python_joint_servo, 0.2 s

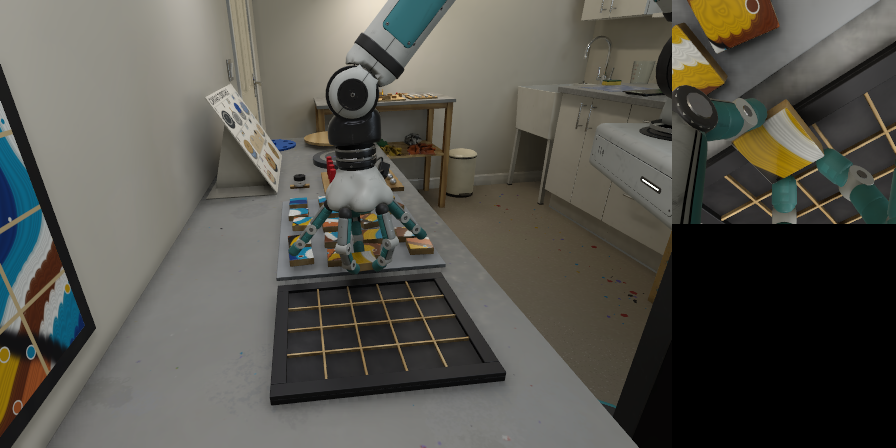R joints -17 36 104 5 43 -97, 552 170 55, -6 4 -100, -36 93 6, 47, tips 0 -32 147, 108 -36 133, 18 26 146, -18 26 146, -108 -36 133. Torso joints 710. Camera 451 714 364, 23 -88 -41, -97 -24 -4
arm.servo_j([-0.303, 0.625, 1.814, 0.084, 0.747, -1.697])
arm.gripper.move(0.047)
arm.move_thumb(0.000, -0.032, 0.147)
arm.move_index(0.108, -0.036, 0.133)
arm.move_middle(0.018, 0.026, 0.146)
arm.move_ring(-0.018, 0.026, 0.146)
arm.move_little(-0.108, -0.036, 0.133)
torso.move(0.710)

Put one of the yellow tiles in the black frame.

arm.servo_j([-0.398, 0.691, 1.693, 0.114, 0.799, -1.606])
arm.gripper.move(0.043)
arm.move_thumb(0.000, -0.029, 0.146)
arm.move_middle(0.018, 0.024, 0.146)
arm.move_ring(-0.018, 0.024, 0.146)
